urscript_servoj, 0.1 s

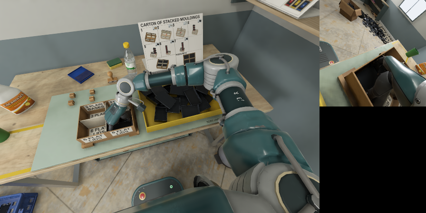R joints 81 24 -101 97 110 -52 -57, 419 93 36, 2 0 -100, -46 89 -1, 56, tips 13 -3 125, 22 94 126, 6 44 74, -10 40 66, -21 39 60. Torso joints 646. Base. Camera 122 -21 576, 55 -15 -83, -26 -97 0
servoj([1.4079, 0.4182, -1.7592, 1.6847, 1.9132, -0.9059, -0.9881])
rq_move(105)
set_thumb([0.013, -0.003, 0.125])
set_index([0.022, 0.094, 0.126])
set_middle([0.006, 0.044, 0.074])
set_ring([-0.010, 0.040, 0.066])
set_little([-0.021, 0.039, 0.060])
set_torso([0.646])
set_base([0.000, 0.000, 0.0000])

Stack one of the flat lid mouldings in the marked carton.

servoj([1.4092, 0.4160, -1.7627, 1.6835, 1.9093, -0.9063, -0.9832])
rq_move(94)
set_index([0.019, 0.102, 0.124])
set_ring([-0.010, 0.040, 0.067])
set_base([0.000, 0.000, -0.0001])
